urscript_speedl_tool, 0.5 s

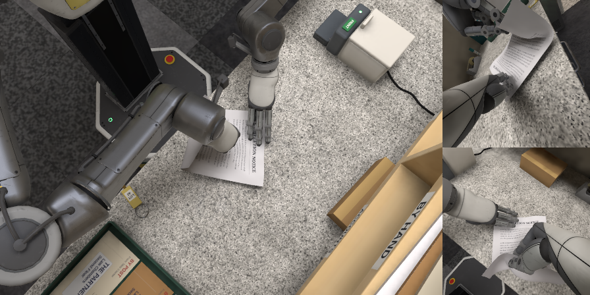R -28 853 261, -36 81 47, 70 57 -43, 0, tips 17 43 135, 19 56 136, 7 49 68, -12 47 60. L 111 951 348, 27 96 8, 19 -13 97, 39, tips 30 -105 101, 29 -154 105, 5 -166 110, -19 -157 105. Camera 953, -1 97 23, 100 1 0

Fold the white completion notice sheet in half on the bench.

speedl(in_tool([0.026, 0.054, -0.019, 0.53, -0.16, 0.16]), a=5) # right
rq_move(254) # right
set_thumb([-0.002, -0.001, 0.001]) # right
set_index([0.000, 0.000, 0.000]) # right
set_middle([0.000, 0.000, 0.000]) # right
set_ring([0.000, 0.000, 0.000]) # right
speedl(in_tool([-0.001, 0.000, 0.000, 0.00, 0.00, 0.00]), a=5) # left
rq_move(161) # left
set_thumb([0.000, 0.000, 0.000]) # left
set_index([0.000, 0.000, 0.002]) # left
set_middle([0.000, 0.000, 0.000]) # left
set_ring([0.000, 0.000, 0.000]) # left
